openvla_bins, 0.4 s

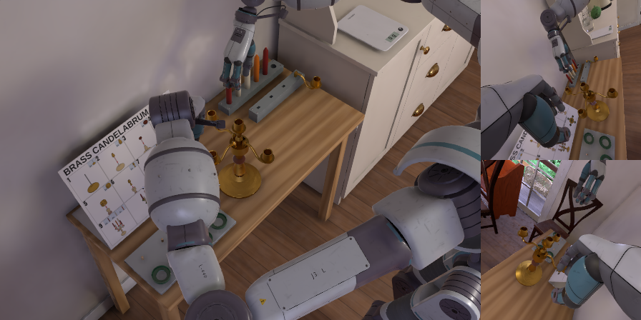R 0 -247 1670, 2 63 78, -51 68 -53, 41, tips 21 27 153, 30 89 155, 5 89 155. L -112 -57 1397, 2 60 80, -3 80 -60, 37, tips 21 -29 153, 30 -86 154, 6 -87 154. Base. Camera 1485, -1 -61 -79

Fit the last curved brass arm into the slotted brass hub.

172 106 160 128 186 203 89 128 128 128 128 128 128 128 128 128 128 128 128 128 128 128 79 128 128 128 128 128 128 128 128 128 128 128 128
